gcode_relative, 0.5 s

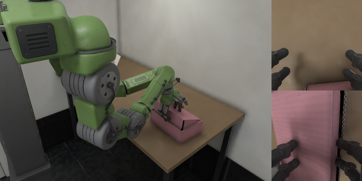R 573 -8 892, 29 1 -96, -96 -3 -29, 63, tips 18 -39 146, 18 40 147, -18 40 147, -18 -39 146. L 725 101 849, 57 -9 -82, -5 -100 7, 94, tips 18 55 147, 18 -55 146, -18 -55 147, -18 55 147. Base. Camera -99 -679 1541, 48 73 -49, 83 -55 0

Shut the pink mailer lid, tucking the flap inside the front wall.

T1 G91 G1 X-4.7 Y0.1 Z-3.0 A-0.2 B5.7 C0.0 S43.3
T1 M100 (thumb) 0.0 0.9 0.0
T1 M100 (index) 0.0 -0.7 -0.5
T1 M100 (middle) 0.0 -1.2 0.0
T1 M100 (ring) 0.0 1.1 -0.1
T2 G91 G1 X0.4 Y0.2 Z-0.3 A0.0 B0.0 C0.0 S94.5
